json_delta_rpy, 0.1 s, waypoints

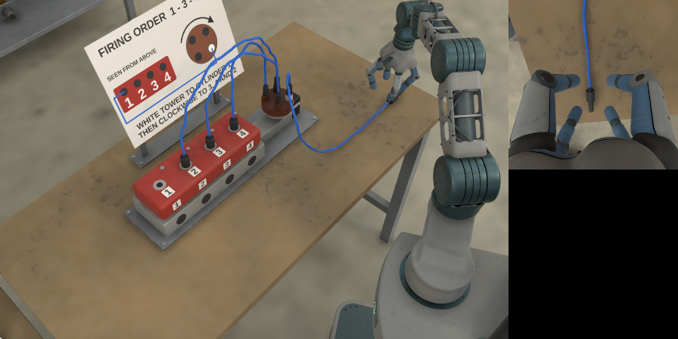R 245 -620 95, 7 -1 -100, 26 -97 3, 67, tips 0 -43 158, 43 0 157, 0 43 157, -43 0 157. Base. Camera 274 655 1214, 19 -59 -78, -96 -28 -2

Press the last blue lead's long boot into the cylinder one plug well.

{"arm": {"position": {"x": -10.1, "y": -12.1, "z": -25.5}, "rotation": {"roll": 0.4, "pitch": 4.1, "yaw": 2.1}, "thumb": {"thumb_x": 0.0, "thumb_y": 1.0, "thumb_z": -0.1}, "index": {"index_x": 0.8, "index_y": 0.0, "index_z": 0.8}, "middle": {"middle_x": 0.0, "middle_y": 0.6, "middle_z": 0.0}, "ring": {"ring_x": -0.5, "ring_y": 0.0, "ring_z": 0.0}}}
